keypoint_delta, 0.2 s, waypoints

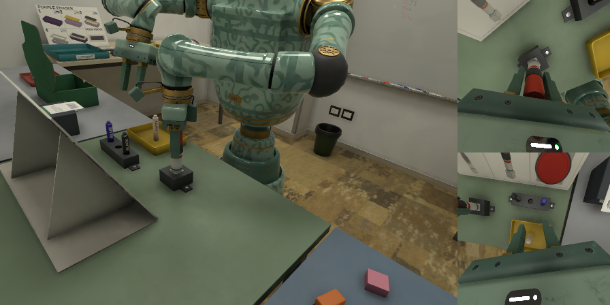R -250 239 759, -15 94 -31, -92 -2 39, 34. L -96 323 586, 0 100 0, -3 0 100, 36. Base. Camera 420, 4 48 87, 100 -9 0

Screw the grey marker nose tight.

R500500500 L500500500501500463499500536 B500500500
